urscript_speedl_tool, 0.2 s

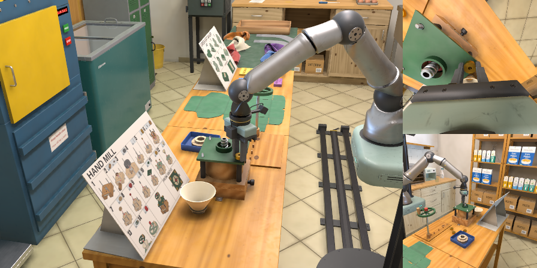R 110 688 1178, 0 100 0, 55 0 -83, 27. Base. Camera 851, -1 46 89, 100 2 0

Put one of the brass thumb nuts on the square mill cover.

speedl(in_tool([0.000, 0.000, 0.000, 0.00, 0.00, -0.03]), a=5)
rq_move(158)
set_base([0.000, 0.000, 0.00])
